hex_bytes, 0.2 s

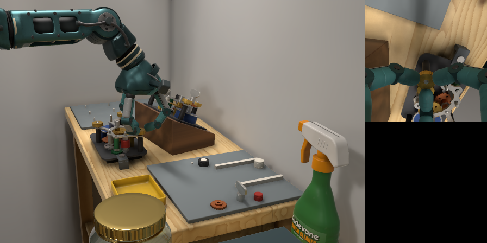R -93 314 849, 0 100 0, -98 0 -18, 19, tips 0 -18 137, 16 9 137, -15 9 136. Base. Camera 379, 0 32 95, 100 -1 0

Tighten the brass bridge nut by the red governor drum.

80480980480A7FBC12E568007F97F37F47FF7EB8067FA7F6800800800
